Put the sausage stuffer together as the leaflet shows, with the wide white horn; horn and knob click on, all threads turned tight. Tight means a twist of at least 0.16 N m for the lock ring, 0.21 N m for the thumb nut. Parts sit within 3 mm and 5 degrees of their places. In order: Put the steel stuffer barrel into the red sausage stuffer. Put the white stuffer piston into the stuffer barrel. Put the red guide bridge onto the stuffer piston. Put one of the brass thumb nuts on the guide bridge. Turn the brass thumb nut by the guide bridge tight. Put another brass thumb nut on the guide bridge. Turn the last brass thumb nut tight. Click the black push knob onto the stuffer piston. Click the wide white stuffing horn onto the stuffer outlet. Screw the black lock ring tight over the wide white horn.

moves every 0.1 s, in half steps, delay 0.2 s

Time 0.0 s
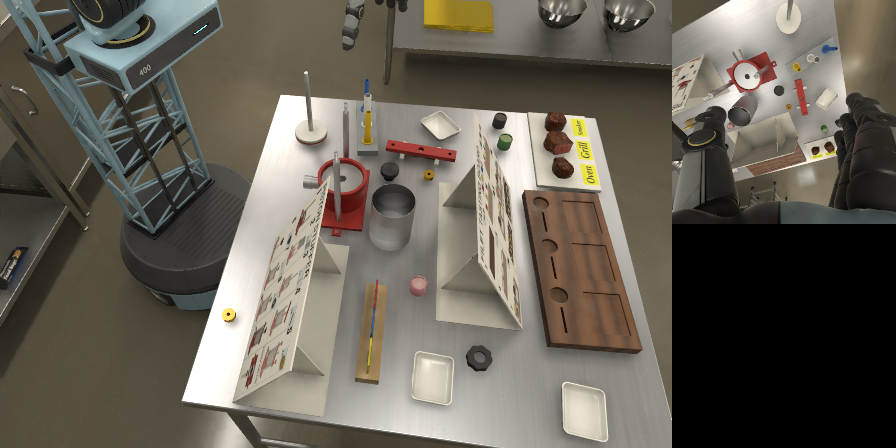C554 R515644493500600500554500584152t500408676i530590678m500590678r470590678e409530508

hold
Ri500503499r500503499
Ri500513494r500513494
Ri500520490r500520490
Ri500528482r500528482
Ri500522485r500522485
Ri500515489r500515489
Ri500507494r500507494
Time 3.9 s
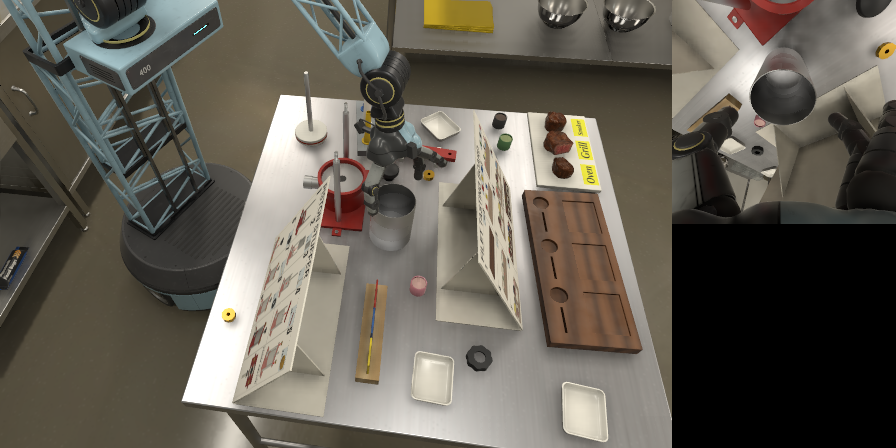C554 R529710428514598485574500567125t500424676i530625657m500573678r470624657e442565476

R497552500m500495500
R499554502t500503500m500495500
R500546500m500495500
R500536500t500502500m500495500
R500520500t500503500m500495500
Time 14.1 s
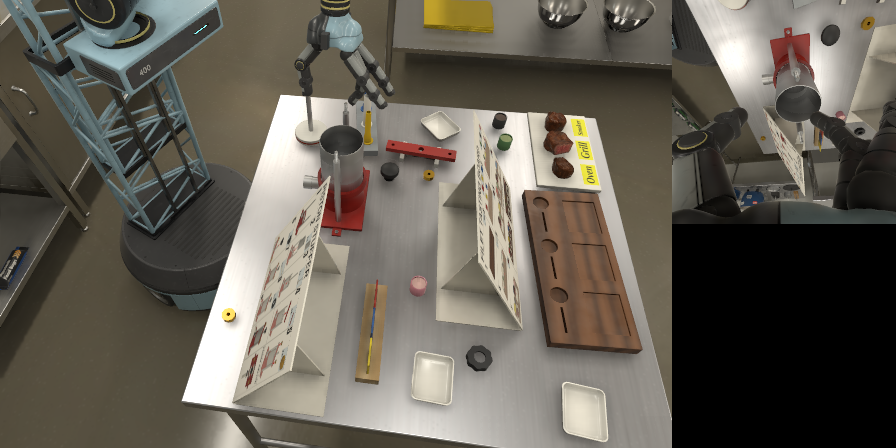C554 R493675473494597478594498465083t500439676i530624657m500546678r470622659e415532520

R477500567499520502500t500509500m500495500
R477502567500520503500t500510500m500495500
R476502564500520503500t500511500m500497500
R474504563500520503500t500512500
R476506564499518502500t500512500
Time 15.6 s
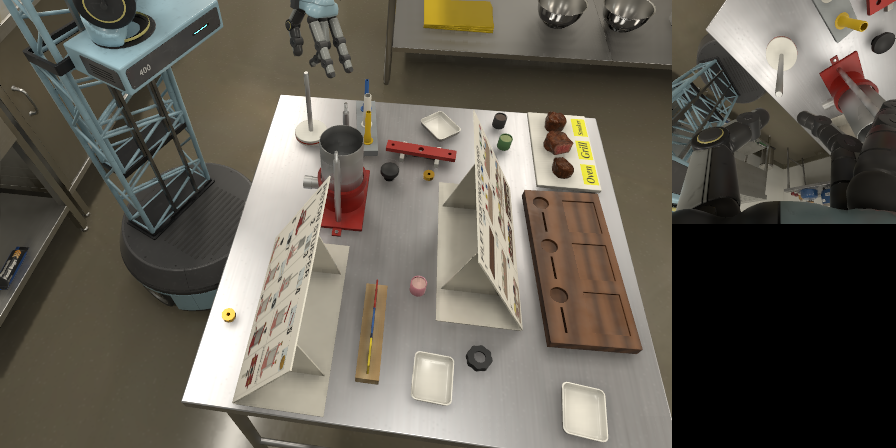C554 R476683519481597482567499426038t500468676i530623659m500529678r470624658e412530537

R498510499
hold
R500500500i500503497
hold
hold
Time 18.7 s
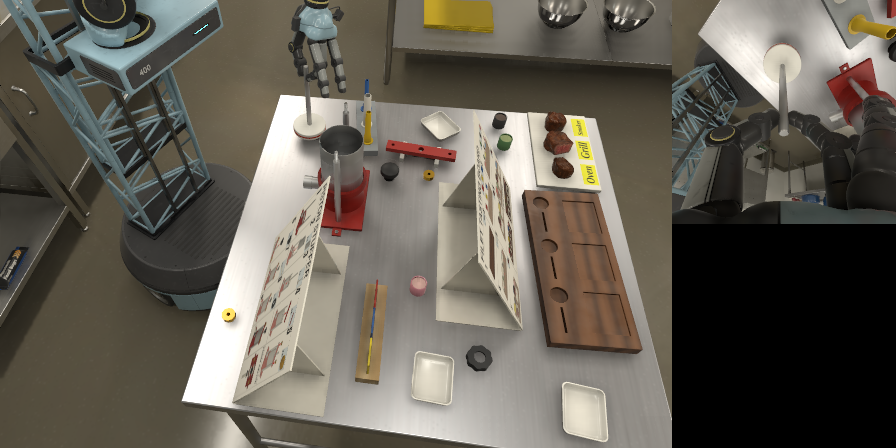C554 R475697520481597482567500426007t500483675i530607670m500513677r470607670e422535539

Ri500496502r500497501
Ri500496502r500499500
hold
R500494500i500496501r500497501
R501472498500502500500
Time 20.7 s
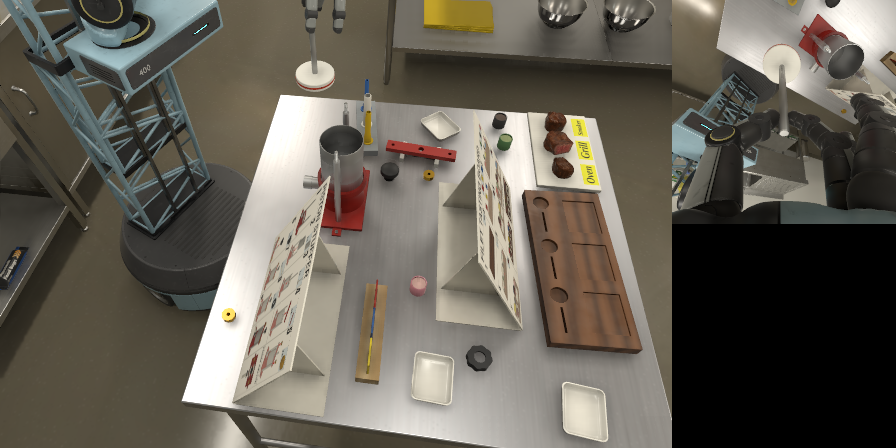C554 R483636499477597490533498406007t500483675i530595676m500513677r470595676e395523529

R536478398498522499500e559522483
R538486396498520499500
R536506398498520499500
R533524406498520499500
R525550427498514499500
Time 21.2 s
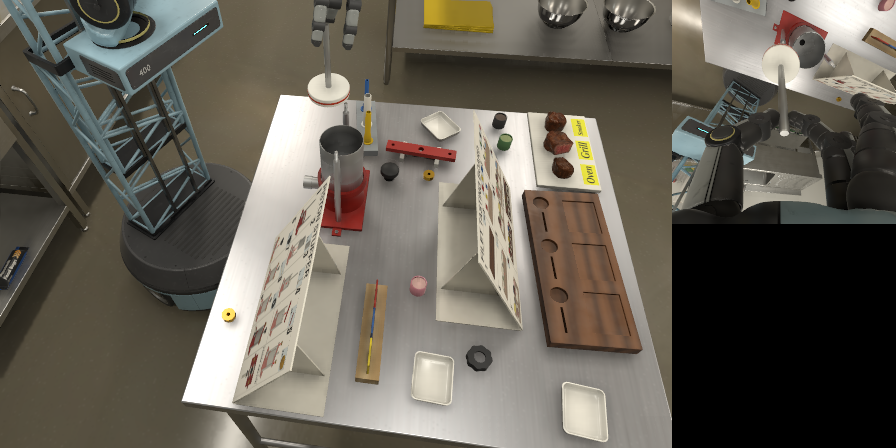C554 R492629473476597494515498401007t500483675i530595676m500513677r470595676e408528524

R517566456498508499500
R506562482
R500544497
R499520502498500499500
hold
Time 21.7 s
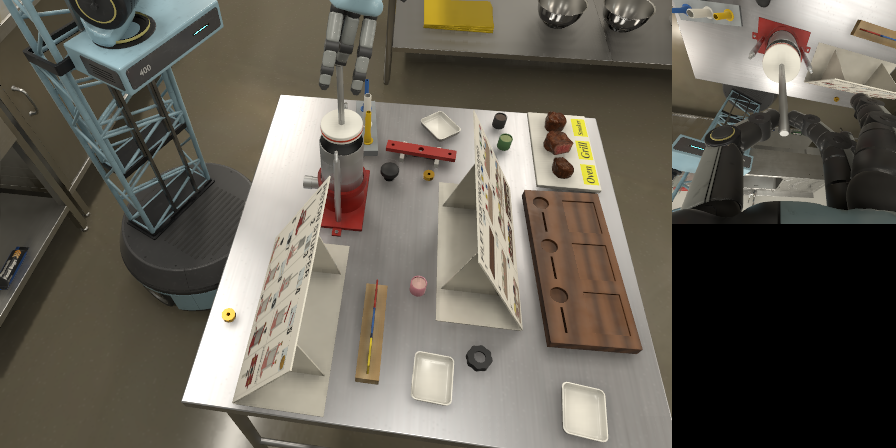C554 R498641457475597497504497400007t500483675i530595676m500513677r470595676e422536518

hold
hold
hold
hold
R499500502
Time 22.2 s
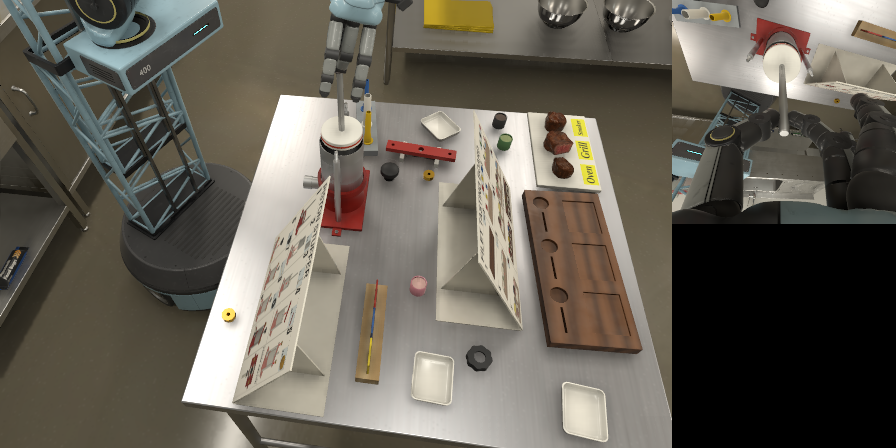C554 R498644457476597496504497400007t500483675i530595676m500513677r470595676e423536518

R500504503
R500506503
R500508503
R500508500
R500508500
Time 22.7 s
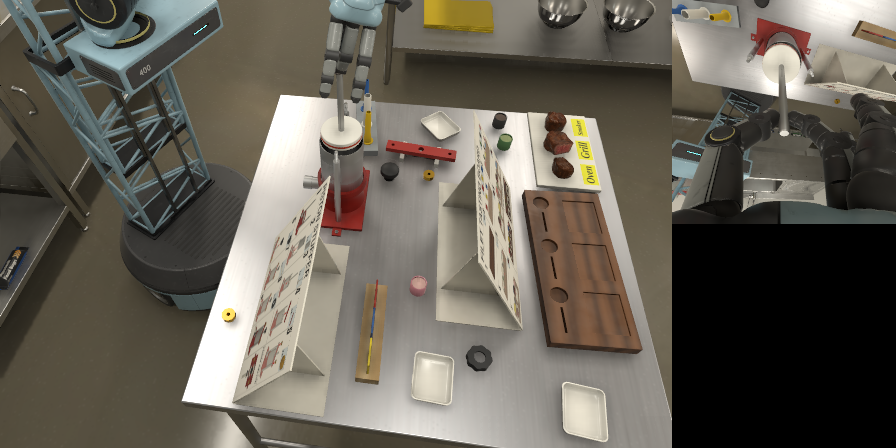C554 R498645457476597496504497400007t500483675i530595676m500513677r470595676e423536518

R500508500
R499506502
R499506502
R500508500
R500508500
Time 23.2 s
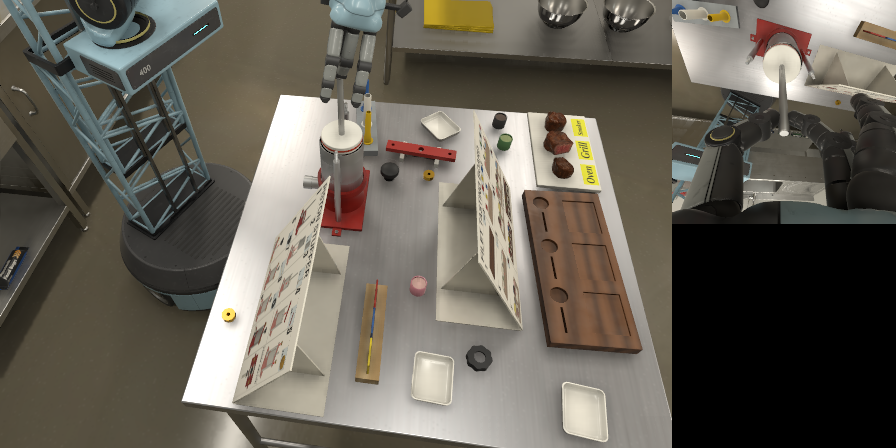C554 R498648457476597496504497400007t500483675i530595676m500513677r470595676e424537518

R500508500
R500504500
R500502500
hold
hold
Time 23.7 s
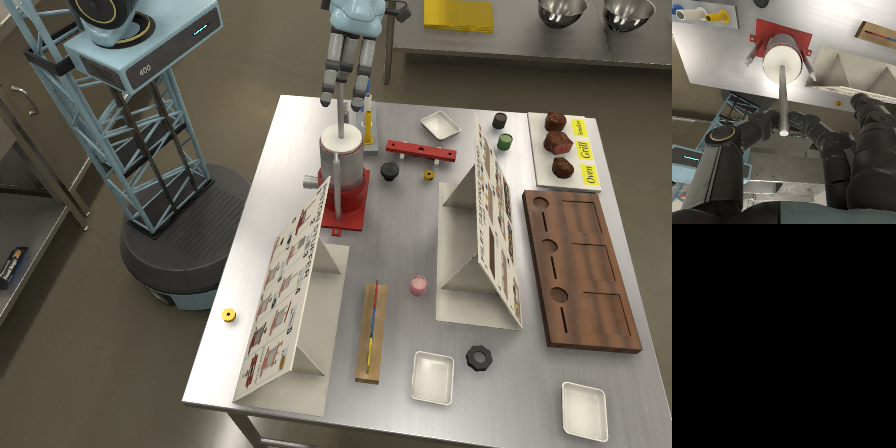C554 R498650457476597496504497400007t500483675i530595676m500513677r470595676e425537518

hold
R498518499
R498540499
R500560500499500502500
R500566500
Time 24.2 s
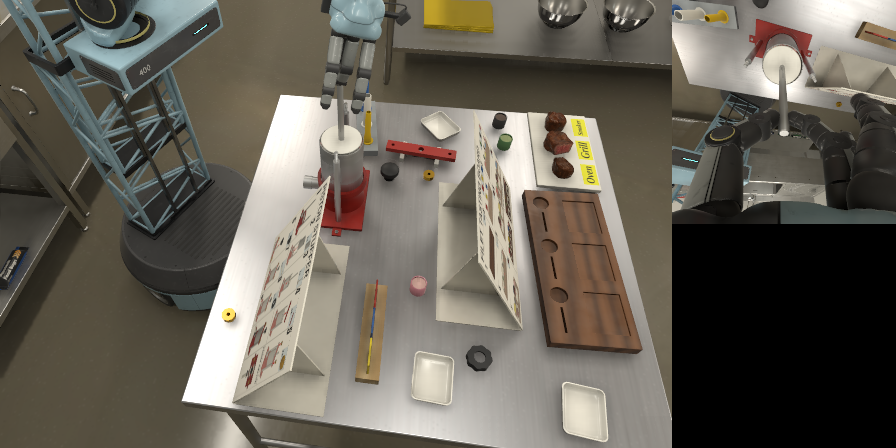C554 R498653457476597496504497400007t500483675i530595676m500513677r470595676e426538518

R497570500
R498570499
R498568499
R499562502
R500544500
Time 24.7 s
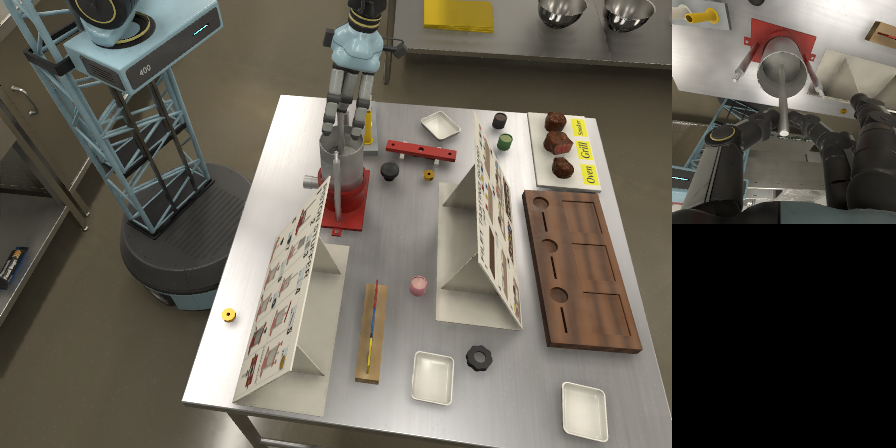C554 R498671457475597495504496400007t500483675i530595676m500513677r470595676e433543516

R500528500
R500520500
R499518502t500518492m500469484
Rt500506498m500489496
Rt500499500m500500501
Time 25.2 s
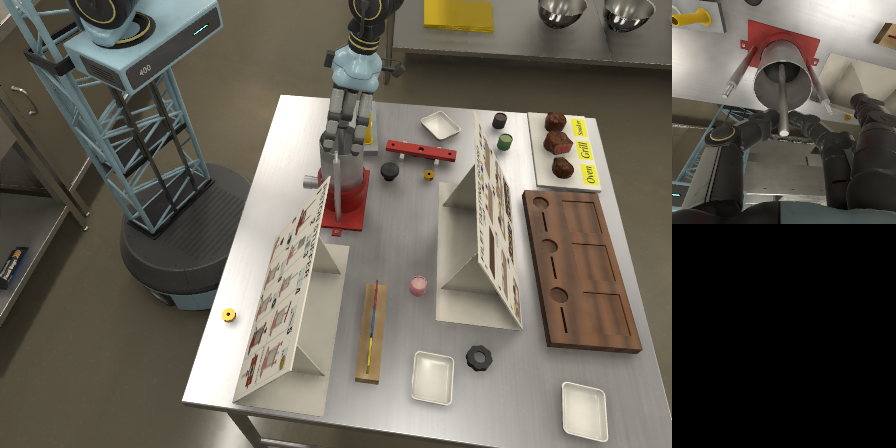C554 R498681457475597495504496400007t500483675i530595676m500513677r470595676e438547515

Rm500501500
hold
Rt500500499m500501499
Rt500498500m500502500
Rt500493500i500510495m500508500r500510495
Rt500490500i500519489m500509500r500517491
Rt500492500i500520488m500507500r500521487
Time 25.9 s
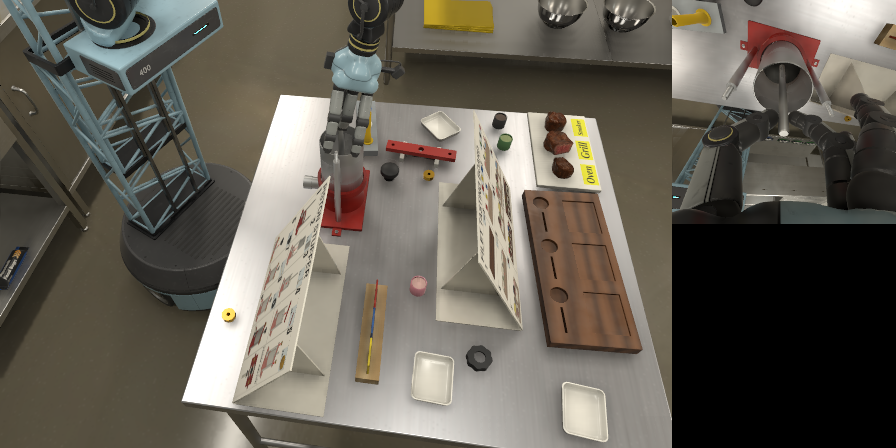C554 R498682457475597495504496400012t500480675i530595676m500516678r470595676e439547515

Rt500497500i500518487r500518487
Ri500511492r500513490
R500498500i500508494r500508493
R500494500i500505496r500505496
R498476499
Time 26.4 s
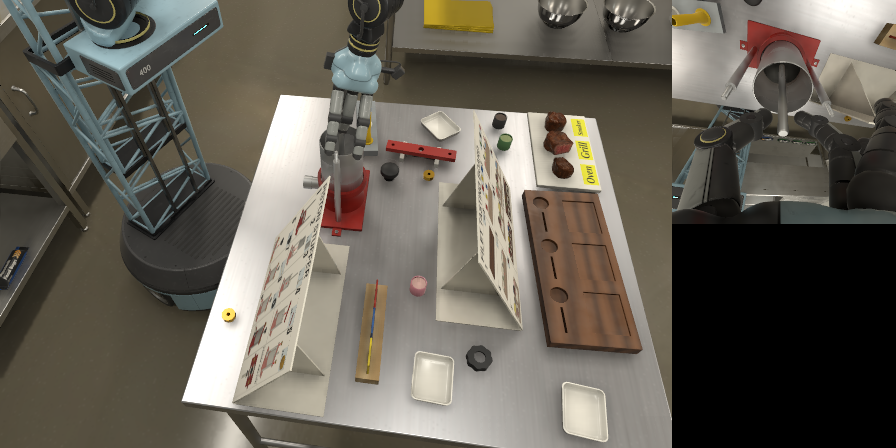C554 R498682457475597495504496400029t500472675i530619661m500524678r470620661e439547515

R498454499
R500434500i500501499
R505428504t500498500m500503500
R526448516501502498500t500494500m500507500
R548478529501504498500t500491500m500510500
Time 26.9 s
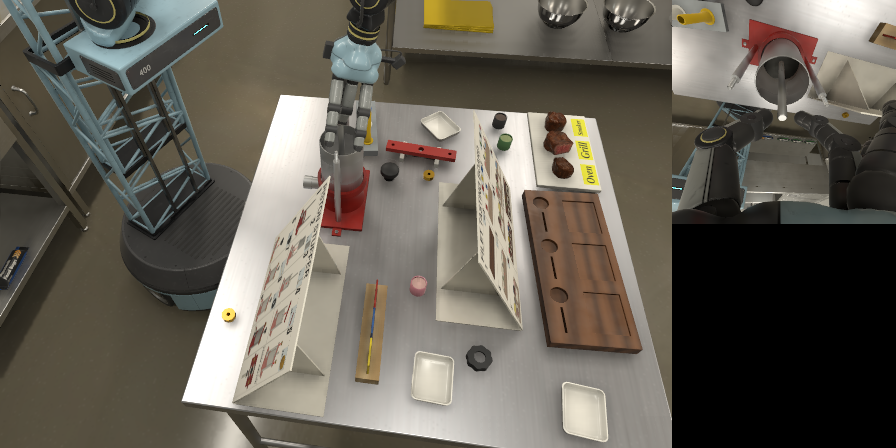C554 R498676457475597495504496400028t500473675i530624657m500524678r470625657e435544516

R563522543501506496500t500489500m500511500
R571556549500508493500
R569572547501510491500m500504500
R569578545503510490500
R567580543503510490500
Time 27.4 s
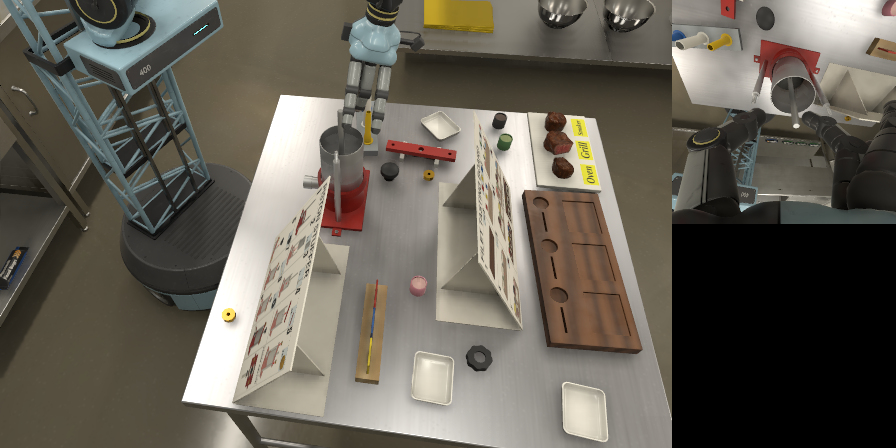C554 R510672465479598496500496400051t500462675i530624657m500536678r470625657e438546519

R568578546501510488500
R568578546501510488500
R569578545501510488500
R567580543500512490500
R568580546499512487500
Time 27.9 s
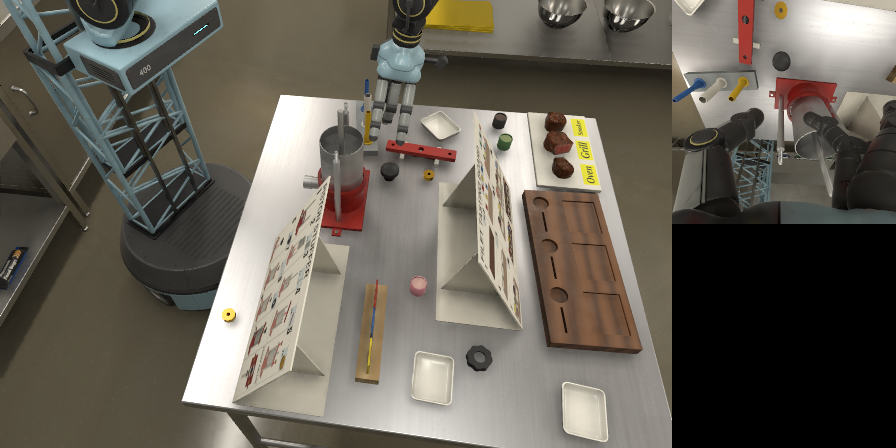C554 R526690476485599499491498400054t500460675i530624657m500537678r470625657e451558521

R568580546499510487500
R566580545499510487500
R564584541499510487500
R558586539498510489500
R547588531499508492500
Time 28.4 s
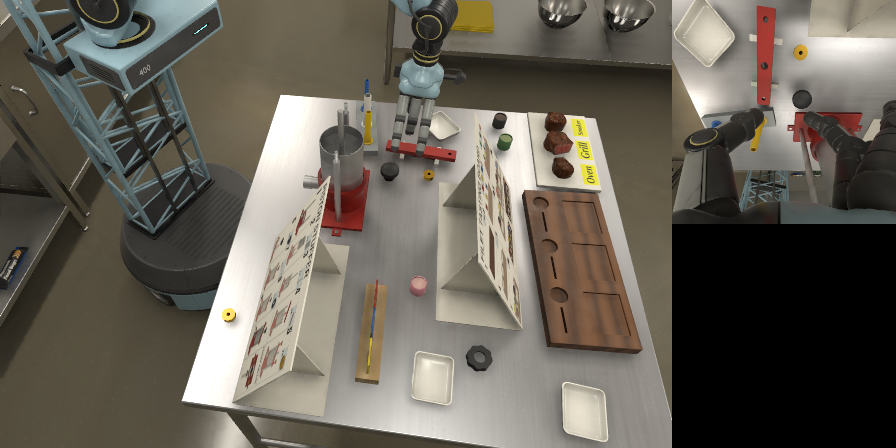C554 R545712488494600500481499402054t500460675i530624657m500537678r470625657e464574524

R535584523500506493500
R519568511
R506546502
R501522498
R498510499
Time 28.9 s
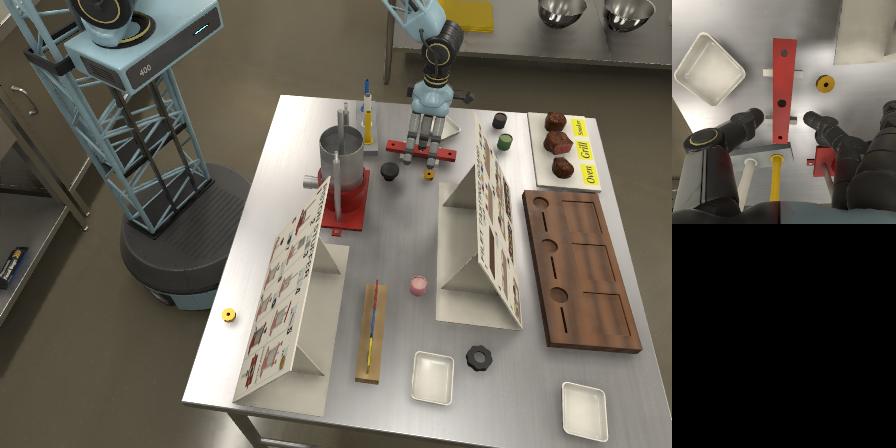C554 R556733496499600500475500403054t500460675i530624657m500537678r470625657e473590527

hold
hold
R496512502
R492528504t500501500m500498500
R493540503t500504500m500495500
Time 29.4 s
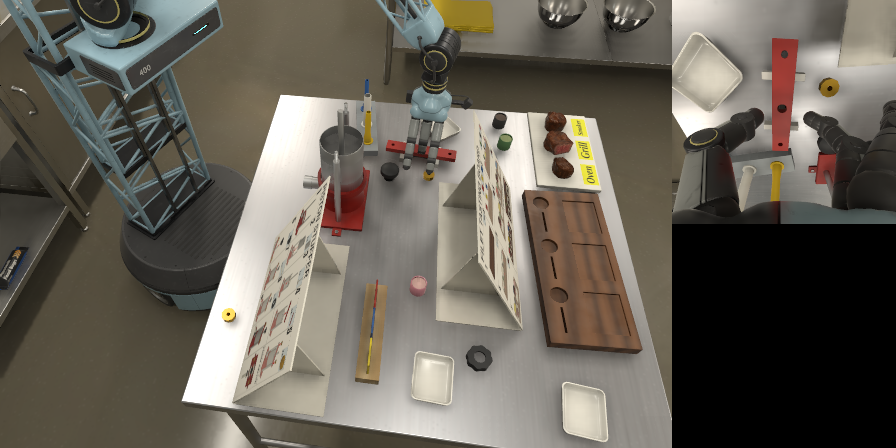C554 R556736496500600500475500403054t500460675i530624657m500537678r470625657e474591526

R497538500498498499500
R500532500t500504500m500495500
R499524502t500504500m500495500
R500514500t500504500m500495500
R498506499t500504500m500495500
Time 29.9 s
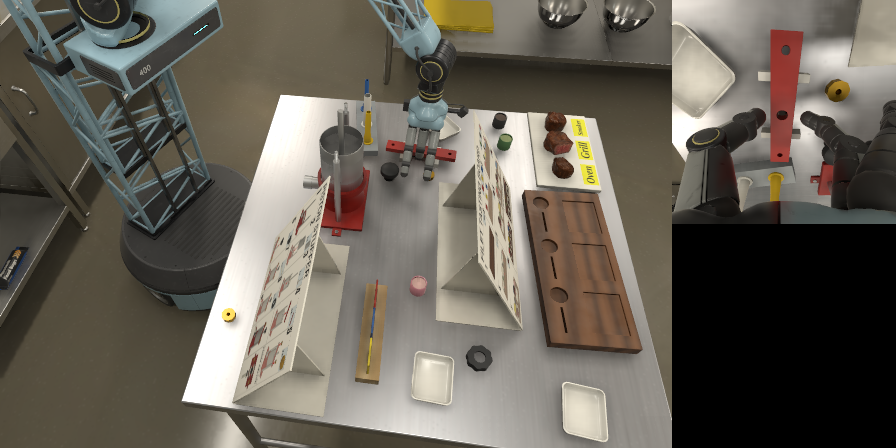C554 R555744496500600500476500403046t500463675i530624657m500533678r470625657e476596526

R500502500t500504500m500495500
Rt500504500m500495500
Rt500504500m500495500
Rm500495500
R498498499t500503499i500499501m500493498
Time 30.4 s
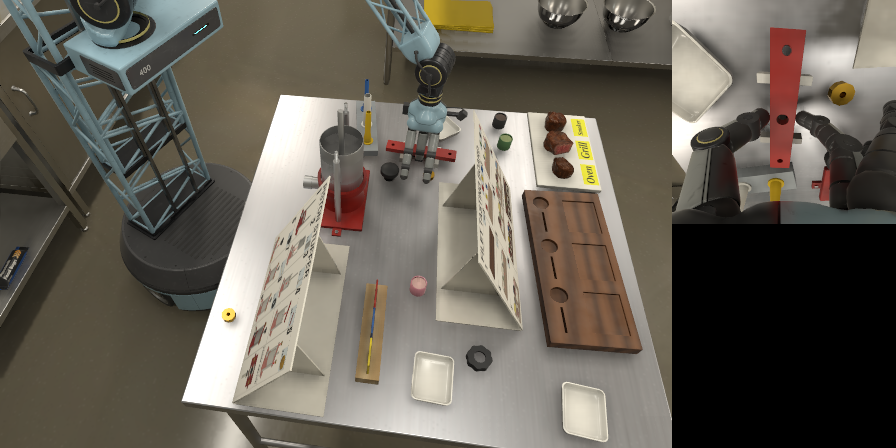C554 R555746496500600499476500403035t500468675i530624657m500526678r470625657e476597526

R498496499t500514496i500495504m500478491r500497503
R500496500t500523491i500493506m500465482r500493506
R500494500t500526489i500492506m500462480r500492507
R500490500t500527489i500492506m500462480r500492506
R500486500i500492506m500462481r500492506
R500482500t500526490i500492505r500492506
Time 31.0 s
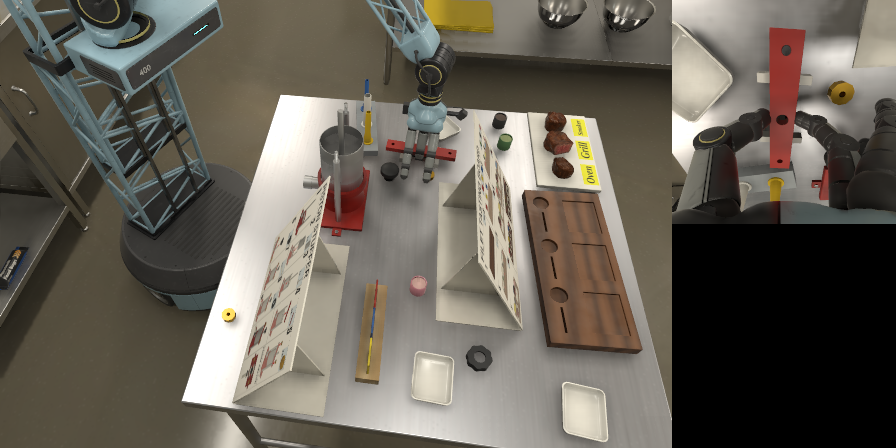C554 R555746496500600499476500403027t500472675i530617663m500522677r470618663e476597526

R500478500i500492505r500492505
R500474500i500492505r500493505
R500472500i500492505r500496502
R498476499i500492504r500496502
R498482499i500491504r500500499
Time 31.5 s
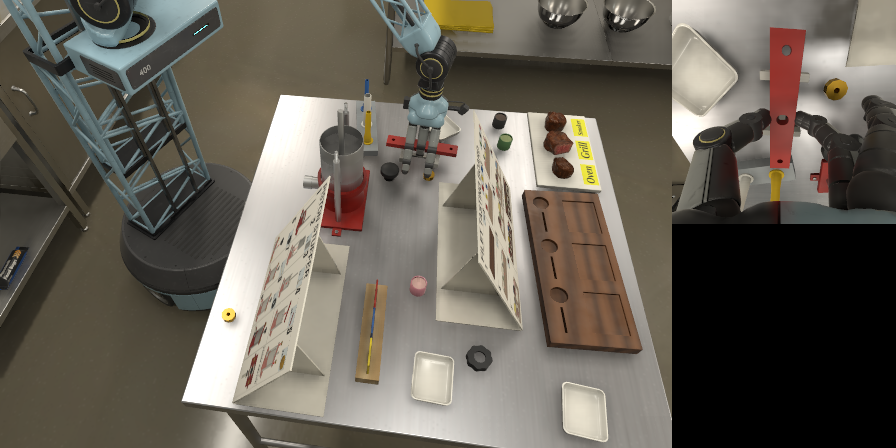C554 R555742496500600499476500403027t500472675i530606670m500522677r470607671e475594527

R500490500
hold
hold
R498498499
hold
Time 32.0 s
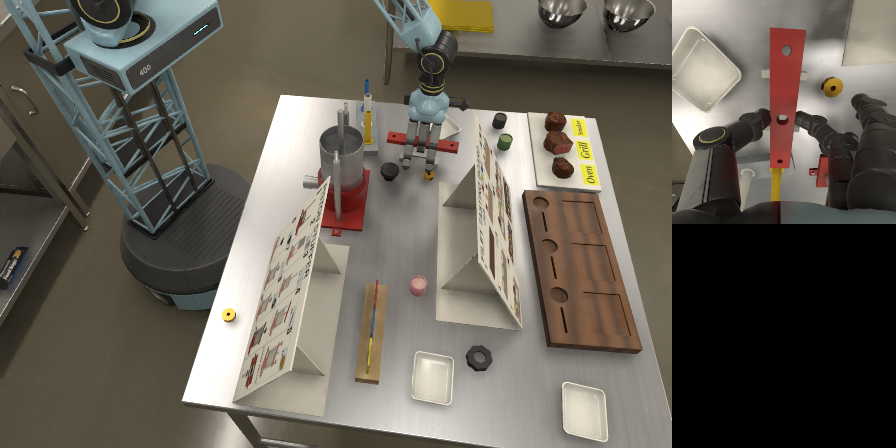C554 R555738496500600499476500403027t500472675i530596675m500522677r470601675e474592527

hold
R498470499500498500500
R495442496500492500500
R490418493501480498500
R487414488500468500500
R483416483500462500500
R480420480500460500500
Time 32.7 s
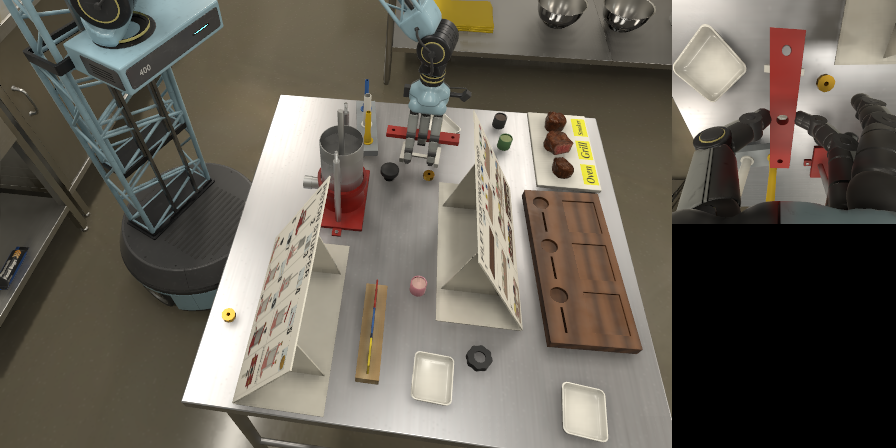C554 R554731496500600499480500402027t500472675i530595675m500522677r470601674e470585526

R473424476500460500500
R471428472500460500500
R467432471500460503500
R466434468500460503500
R463436466500460500500
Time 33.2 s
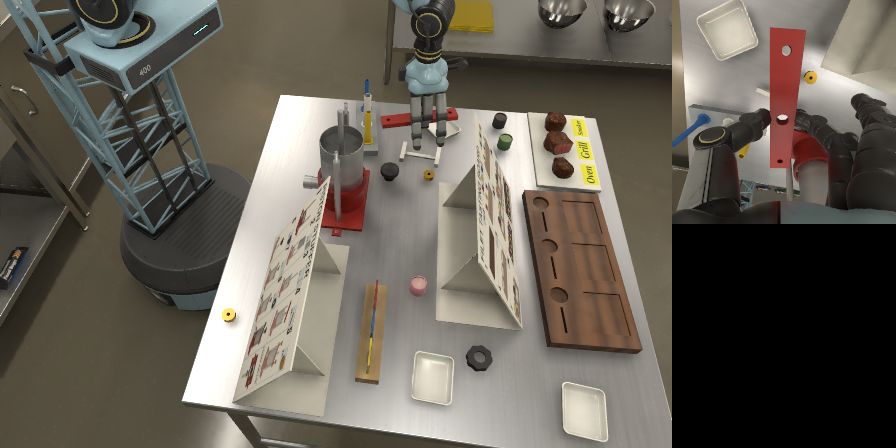C554 R549711491502600499514499401027t500472675i530595675m500522677r470601674e460569521

R461438465500460500500e455452477
R458440462500462500500
R459442461500462500500
R456446458500462500500
R454446457502460501500
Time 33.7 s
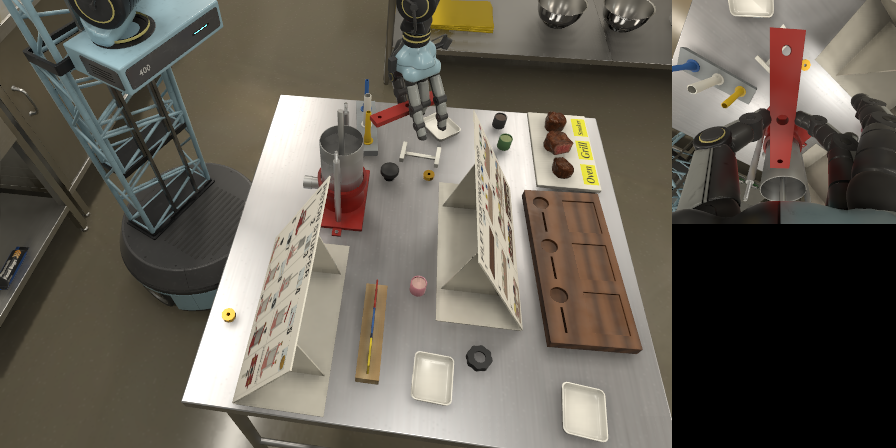C554 R539693482502600499551498414027t500472675i530595675m500522677r470601674e449557514

R452450458500460503500
R453450456500460500500
R452450458500460500500
R453450456500462500500
R453452456500462500500
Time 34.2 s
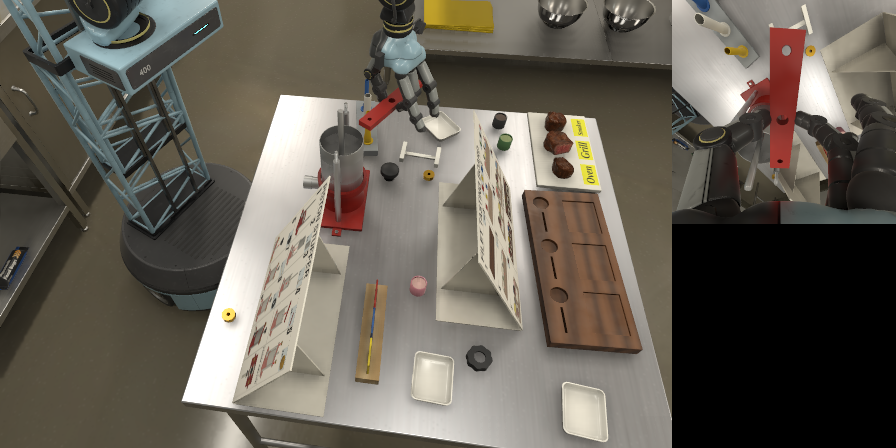C554 R528682472502600500575498434027t500472675i530595675m500522677r470601674e436547506

R453452456500462500500
R448452455502460501500
R448456453502462501500
R446472449500468500500
R446494449500476500500
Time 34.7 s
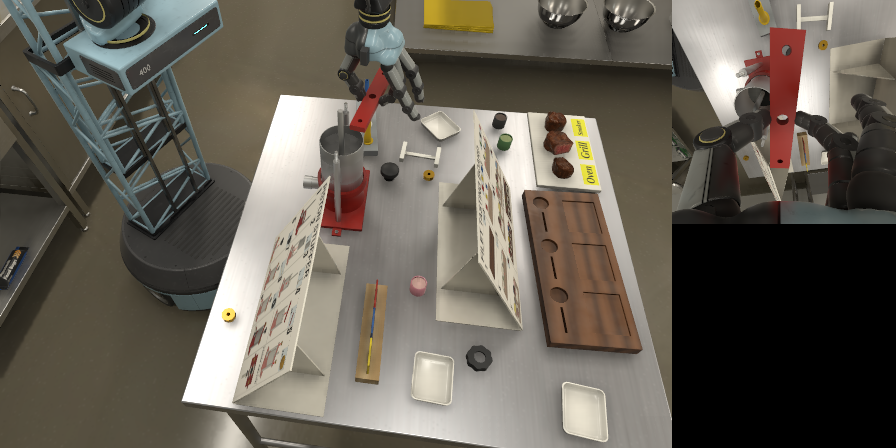C554 R514668460503600500595497468027t500472675i530595675m500522677r470601674e423539500

R465516467499486502500
R485530487
R499524502
hold
hold
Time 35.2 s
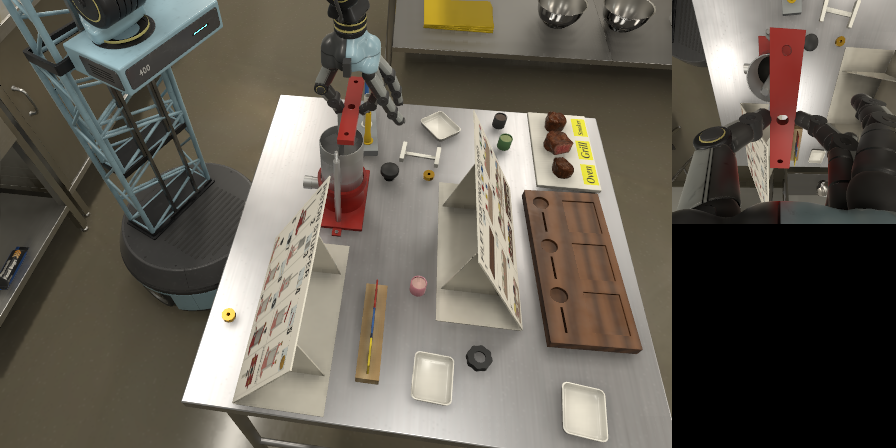C554 R504667450503600501599497486027t500472675i530595675m500522677r470601674e416537496

hold
R488500516502500501500
R475502529
R468502534502498501500
R473506530500498503500
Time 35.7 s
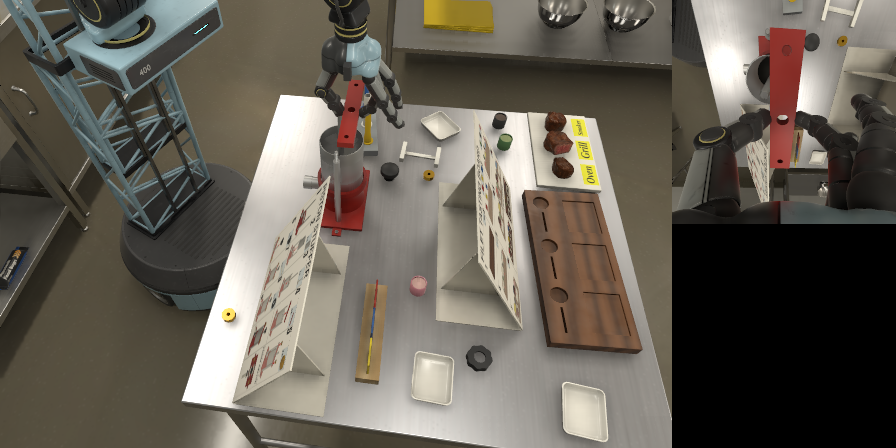C554 R504670451502600501599498486027t500472675i530595675m500522677r470601674e417537496

R484512518
R494516508
R497520500
R498522499
R500530500
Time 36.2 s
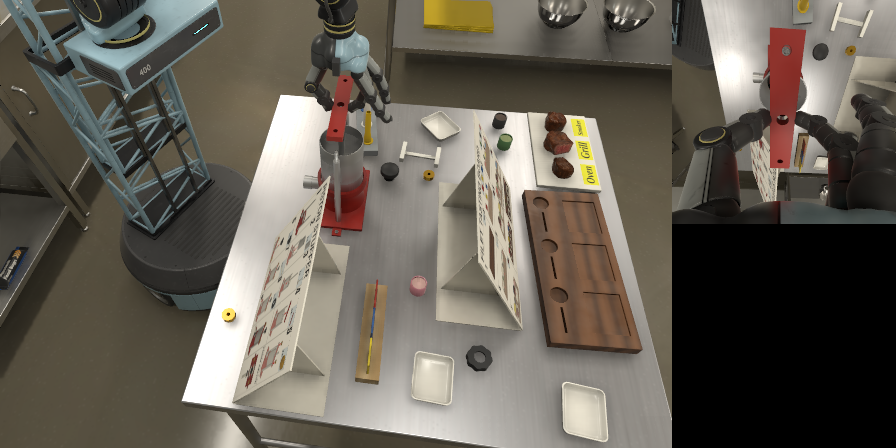C554 R498672457501600501599499487027t500472675i530595675m500522677r470601674e414535498

R502536501
R502538501
R502530501
R500516500
hold
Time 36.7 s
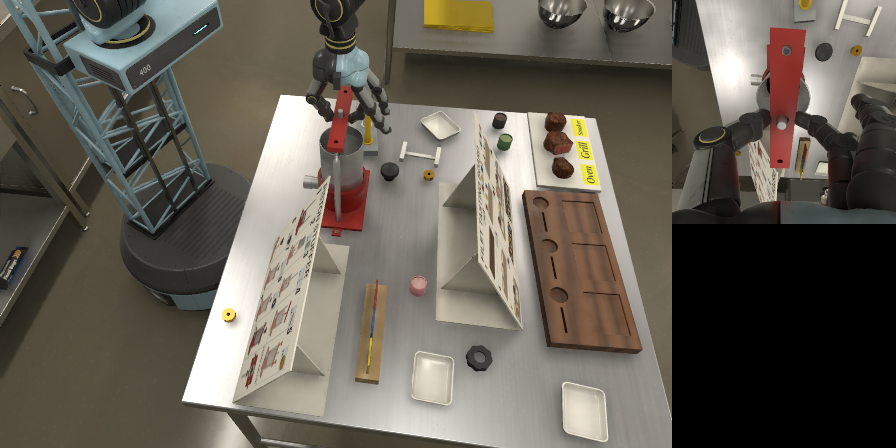C554 R499681457500600502599500487027t500472675i530595675m500522677r470601674e418538496

hold
hold
R500500500
R499506502500500497500
R499510502498500496500
R500510500
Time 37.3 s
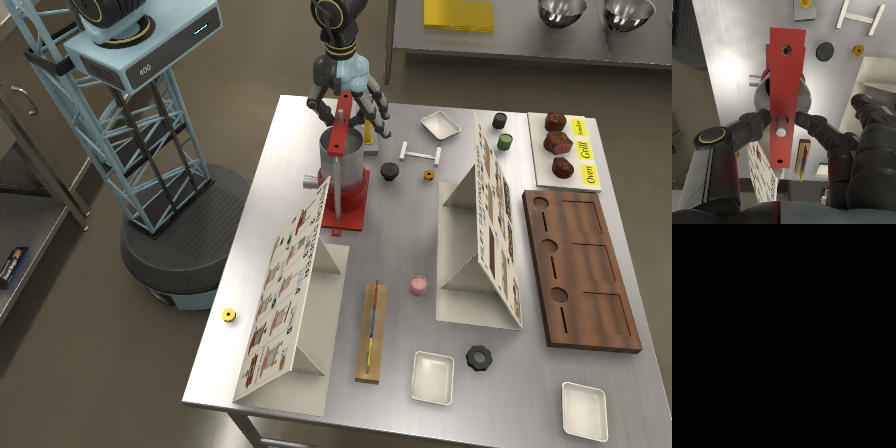C554 R499683457501600501599499487027t500472675i530595675m500522677r470601674e420539496

R500508500
R500510500
R500510500
R500510500
R500510500
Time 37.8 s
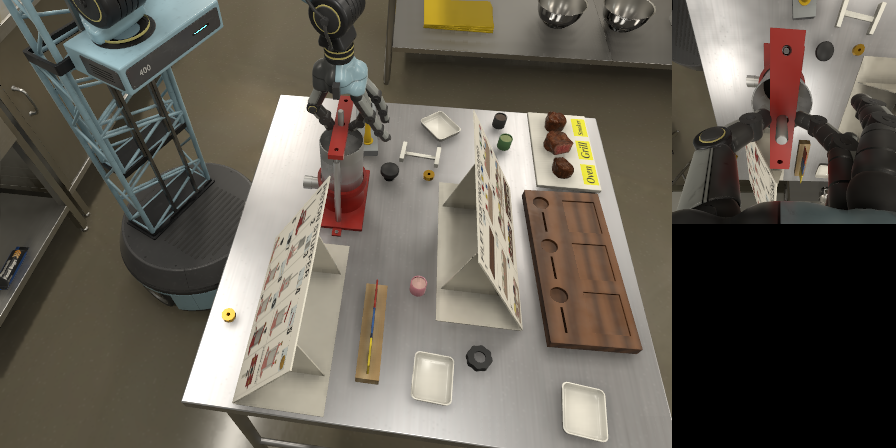C554 R499687458502600501599498487027t500472675i530595675m500522677r470601674e420539495

R500510500
R500510500
R500510500
R500510500
R500510500
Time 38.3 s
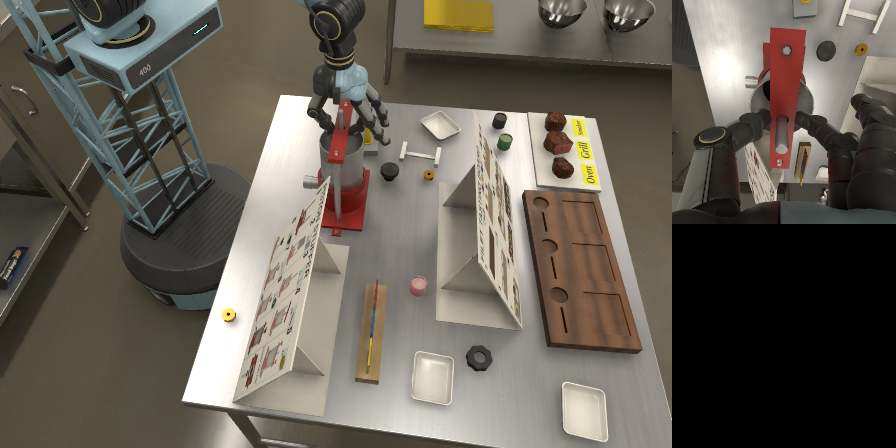C554 R499690457502600501599498487027t500472675i530595675m500522677r470601674e422540494

R500510500
R499508502
R499506502
R500498500
hold
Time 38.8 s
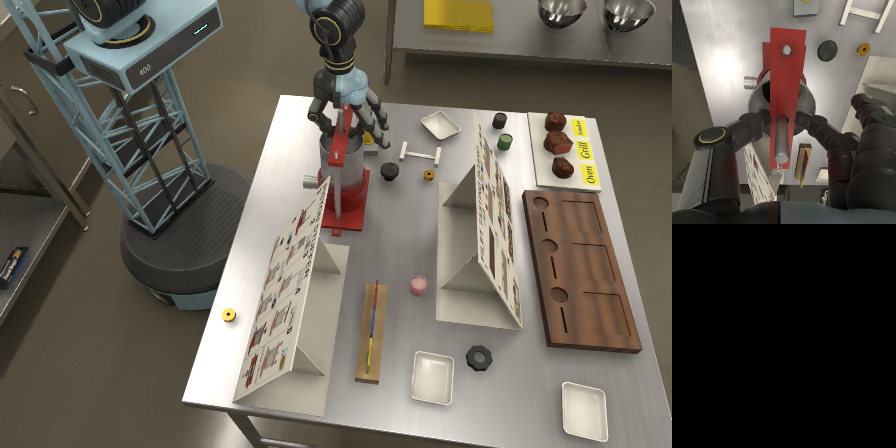C554 R499692457502600500599498487027t500472675i530595675m500522677r470601674e423541494

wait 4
Rt500519494i500499501m500472489r500505497
Rt500505499i500500501m500491498r500502499
R500498500t500499500i500500499m500499500r500500501
R500496500i500500499m500500499r500499500
Rt500500499m500500499
R497492500t500500499i500501500m500500499
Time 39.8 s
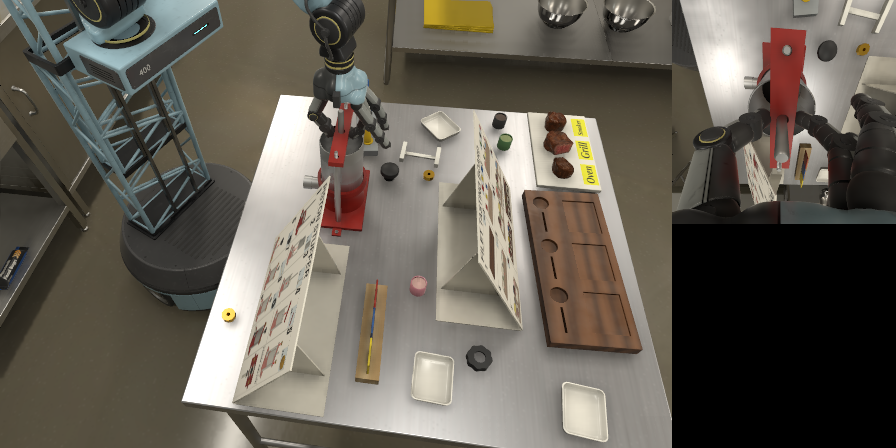C554 R499692457502600501599498487029t500471675i530595676m500523678r470602674e423541494

R497474500t500497500i500506498m500504500r500505497
R500452500i500508496m500504500r500507496
R503424500t500494501i500512494m500508500r500510494
R504406501i500514492r500514491
R512394504t500497500i500513492r500512491
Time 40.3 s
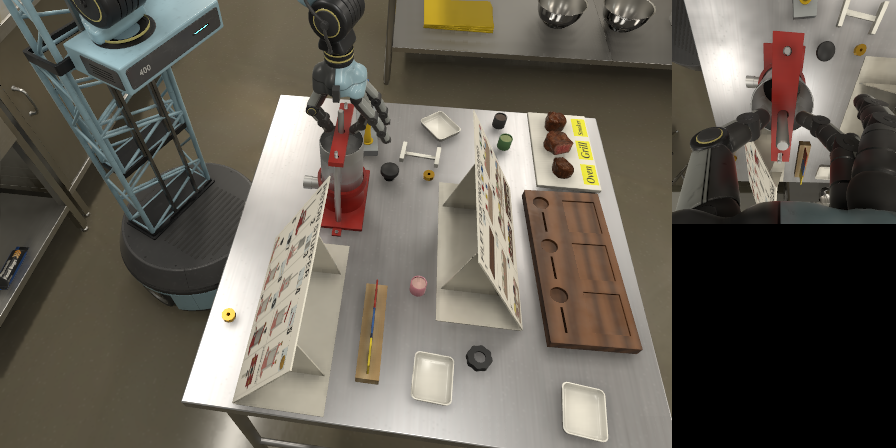C554 R498688458502600501599498487034t500469675i530598674m500526678r470603673e420539495

R524394508t500499500i500513491r500511491
R551406515502498501500i500511492r500508493
R574428521500492503500i500509493r500509492
R593470528500482503500
R604508530499472502500r500505496
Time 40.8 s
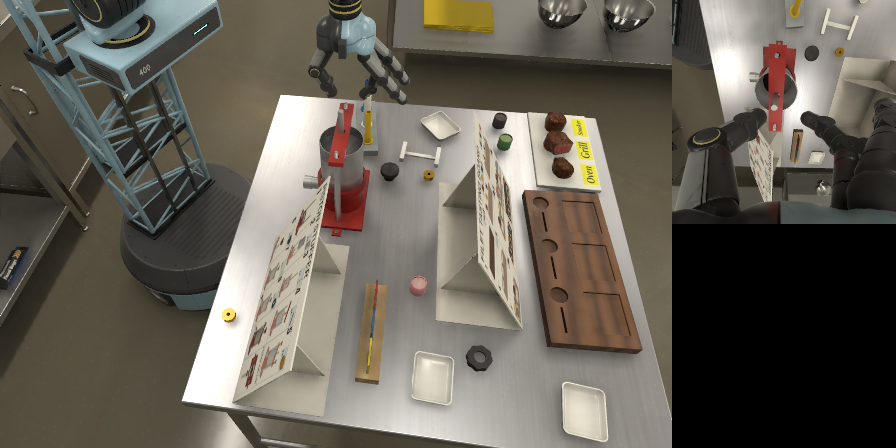C554 R504661459503600501599497488046t500464675i530619661m500533678r470618663e412533501

R605540532500466500500r500505496
R599556530500466500500i500501499
R591568528500466500500r500501499
R585576526500466500500r500501499
R576586525498464499500
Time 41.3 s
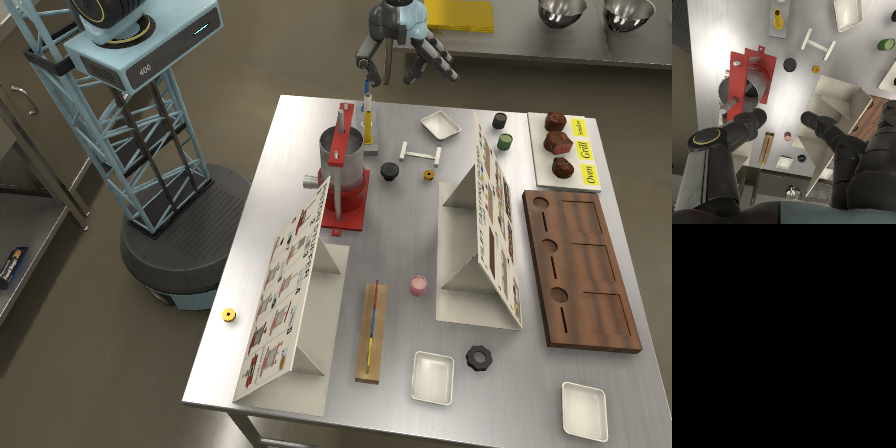C554 R526661466501600501600499508046t500464675i530624657m500534678r470624658e429543498

R568592522498464499500r500502498
R560598519500464497500
R554604517500468497500
R544608514500474497500
R535610513498482499500
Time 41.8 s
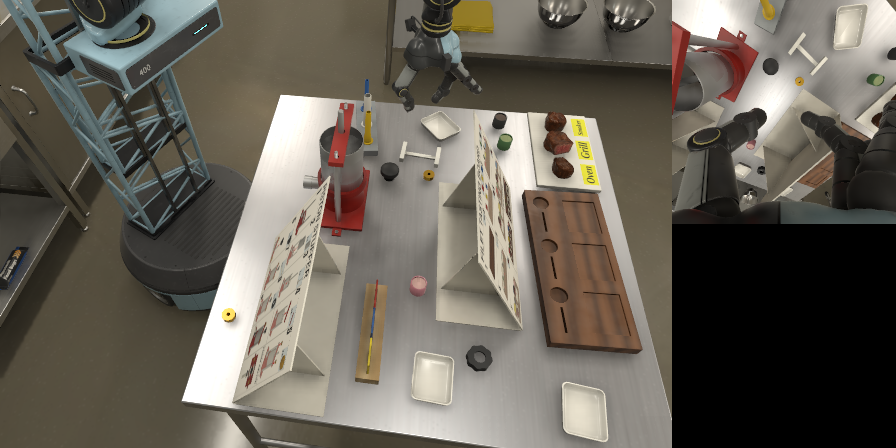C554 R546682472499600500593501538046t500464675i530625657m500534678r470623659e448561494

R529612508498490499500r500503497
R524616508
R517618507
R512616504
R506608502
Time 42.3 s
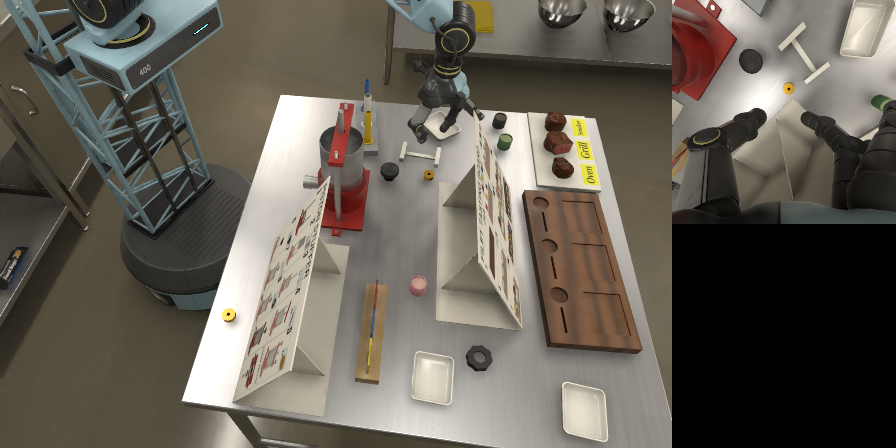C554 R556712475499600500585501553046t500464675i530625657m500534678r470623659e461580491

R503596500
R500572500
R498546499
R500522500
R499508502501500498500
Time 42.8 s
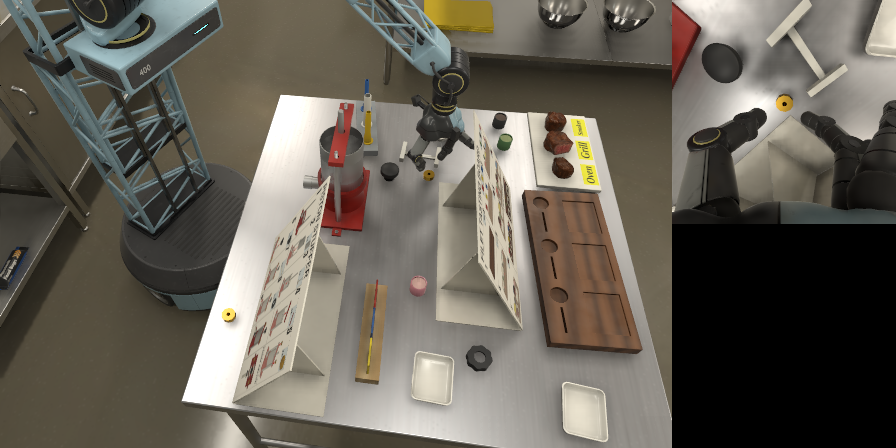C554 R558737476499600500585501553046t500464675i530625657m500534678r470622659e469596490

hold
R498498499
hold
hold
R500504500
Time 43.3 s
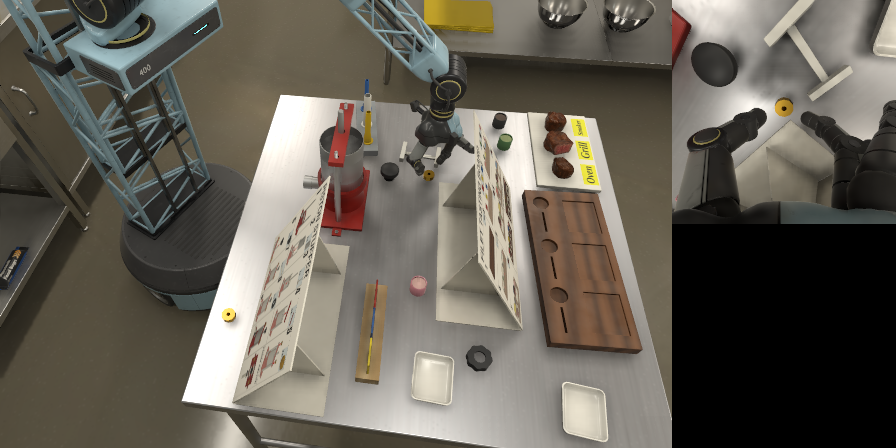C554 R558740476500600500585500553046t500464675i530625657m500534678r470622659e470598490

R501508498
R503510500
R503510500
R500510500
R501512498
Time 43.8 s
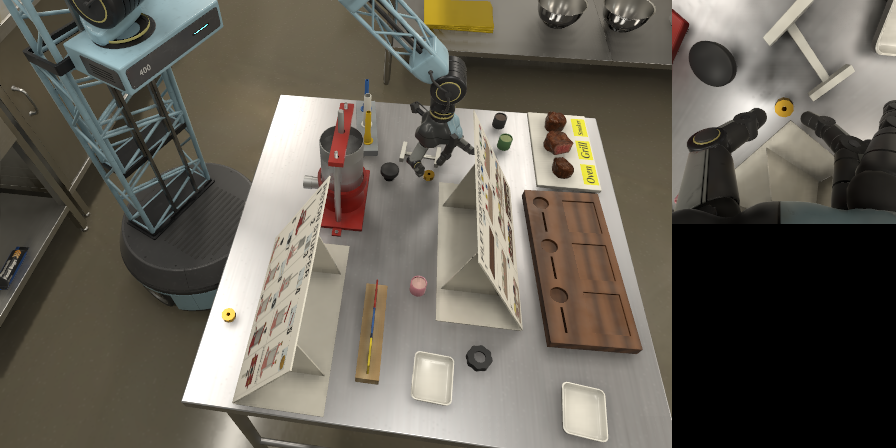C554 R559741475500600500585500553046t500464675i530625657m500534678r470622659e470599490

R501512498
R500510500
R499510502
R500512500
R500512500t500502500m500497500r500502498
